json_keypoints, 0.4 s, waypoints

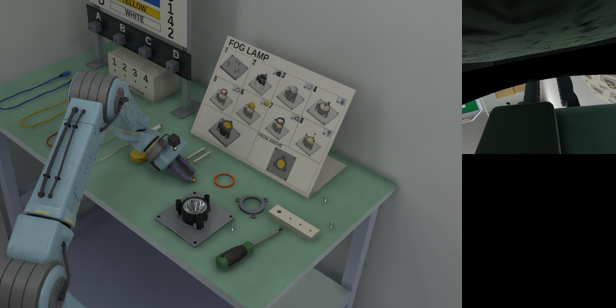R 612 158 818, 22 -81 -54, 96 27 0, 22. Base. Camera -241 -696 1807, 62 51 -60, 66 -75 5
{"arm": {"points": [585.5, 255.7, 883.1, 592.1, 152.8, 818.2, 632.5, 164.0, 818.1]}, "base": [0.0, 0.0, 0.000]}

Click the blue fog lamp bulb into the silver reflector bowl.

{"arm": {"points": [586.0, 255.3, 880.0, 592.7, 152.4, 815.1, 633.1, 163.6, 815.1]}, "base": [-0.2, 0.0, 0.000]}
